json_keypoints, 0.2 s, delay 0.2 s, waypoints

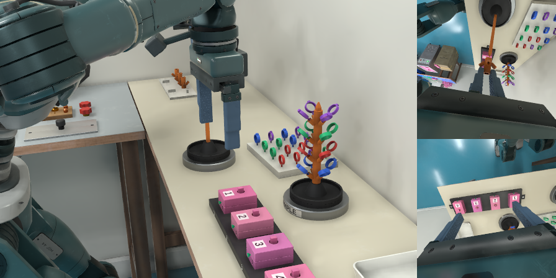R 315 -362 227, 0 0 -100, 0 100 0, 110. L 412 12 256, -10 -63 -77, 99 -17 1, 14. Base. Camera 73 -1092 515, 27 89 -37, 95 -31 -5
{"right": {"points": [315.1, -362.5, 346.6, 315.2, -427.4, 226.6, 315.1, -297.4, 226.6]}, "left": {"points": [424.6, 87.8, 348.1, 428.9, 9.1, 256.0, 395.2, 15.0, 255.8]}, "base": [0.0, 0.0, 0.000]}

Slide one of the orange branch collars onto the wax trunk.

{"right": {"points": [315.1, -362.3, 346.6, 315.2, -427.2, 226.5, 315.1, -297.2, 226.6]}, "left": {"points": [426.3, 87.9, 319.0, 427.1, 9.7, 226.8, 398.6, 14.8, 226.8]}, "base": [-0.1, 0.0, 0.000]}
